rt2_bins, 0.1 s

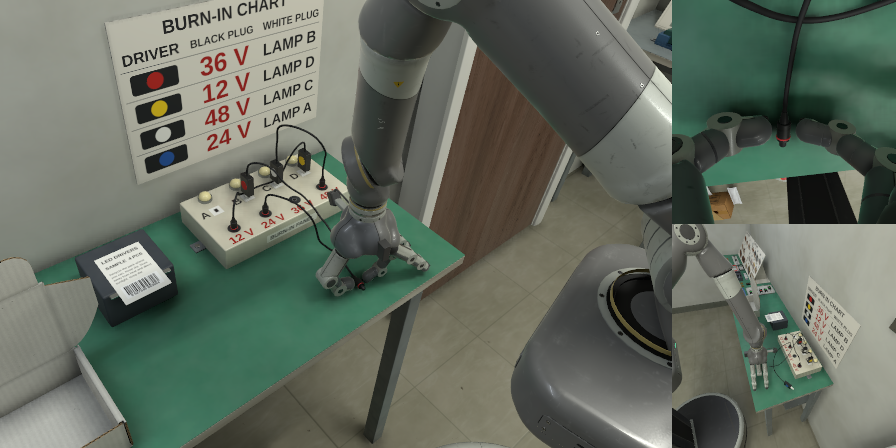R 476 -32 3, -1 -3 -100, -36 -93 3, 20, tips 0 -23 157, 30 125 157, 0 20 160, -30 125 157. Base. Camera 137 560 754, 42 -61 -67, -78 -62 8

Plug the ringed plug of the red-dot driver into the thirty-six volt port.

0 128 128 128 128 128 128 224 128 130 128 128 128 128 128 126 128 128 128 128 128 128 128
